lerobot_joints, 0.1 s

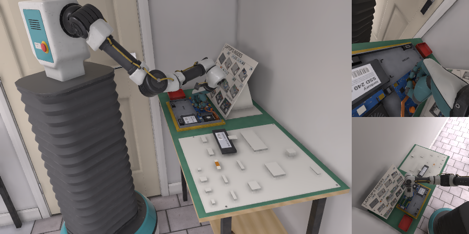R joints 21 31 71 68 -92 -85, 443 -358 21, 1 4 -100, 21 98 4, 1, tips 18 35 106, 19 58 108, 7 43 67, -9 40 59, -21 40 53. Torso joints 436. Base. Camera -595 -1132 642, 66 60 -46, 64 -76 -7
{"j1.pos": 21.3, "j2.pos": 31.4, "j3.pos": 71.2, "j4.pos": 68.4, "j5.pos": -92.0, "j6.pos": -84.9, "grip.pos": 1, "thumb_x.pos": 17.6, "thumb_y.pos": 35.0, "thumb_z.pos": 106.1, "index_x.pos": 19.3, "index_y.pos": 57.7, "index_z.pos": 107.8, "middle_x.pos": 6.6, "middle_y.pos": 43.3, "middle_z.pos": 66.6, "ring_x.pos": -9.5, "ring_y.pos": 40.0, "ring_z.pos": 58.9, "little_x.pos": -21.1, "little_y.pos": 39.7, "little_z.pos": 53.2, "t1.pos": 435.9, "forward.pos": 0.0, "left.pos": 0.0, "turn_left.pos": 0.0}

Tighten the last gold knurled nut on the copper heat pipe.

{"j1.pos": 14.3, "j2.pos": 33.9, "j3.pos": 79.4, "j4.pos": 69.6, "j5.pos": -81.6, "j6.pos": -71.1, "grip.pos": 0, "thumb_x.pos": 19.1, "thumb_y.pos": 46.5, "thumb_z.pos": 99.5, "index_x.pos": 20.6, "index_y.pos": 46.2, "index_z.pos": 101.3, "middle_x.pos": 6.6, "middle_y.pos": 43.3, "middle_z.pos": 64.1, "ring_x.pos": -9.5, "ring_y.pos": 41.0, "ring_z.pos": 57.4, "little_x.pos": -20.7, "little_y.pos": 39.9, "little_z.pos": 52.5, "t1.pos": 435.8, "forward.pos": 0.0, "left.pos": 0.0, "turn_left.pos": 0.0}
